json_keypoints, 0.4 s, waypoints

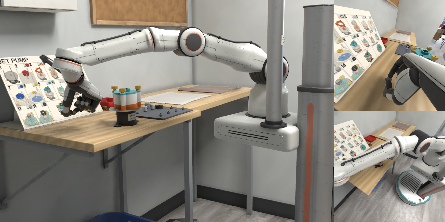R 518 588 903, 47 7 -88, 26 -97 6, 1, tips 25 50 155, 26 80 156, 9 64 89, -14 61 79, -31 59 72. Base. Camera -777 1357 1174, 71 -68 -18, -70 -72 -2
{"arm": {"points": [461.7, 579.6, 1008.7, 514.9, 598.4, 902.3, 520.3, 578.1, 903.5], "thumb": [24.5, 49.7, 154.5], "index": [26.0, 80.4, 156.3], "middle": [9.3, 63.7, 88.8], "ring": [-14.2, 60.7, 79.3], "little": [-31.2, 59.2, 72.1]}, "base": [0.0, 0.0, 0.000]}

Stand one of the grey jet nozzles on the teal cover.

{"arm": {"points": [472.3, 593.8, 1022.8, 510.5, 602.0, 908.9, 520.9, 585.4, 913.0], "thumb": [25.0, 53.8, 152.2], "index": [26.8, 76.0, 154.3], "middle": [9.2, 63.7, 88.7], "ring": [-14.6, 60.4, 79.4], "little": [-30.4, 58.9, 72.6]}}
